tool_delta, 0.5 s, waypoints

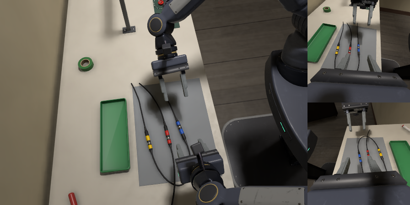R 13 669 371, 17 58 -79, -98 0 -21, 54. L 47 671 200, -16 65 74, 98 0 22, 54. Camera 795, -8 89 46, 100 9 0

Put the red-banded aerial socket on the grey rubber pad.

R500500499500500500500 L500500499500500500500
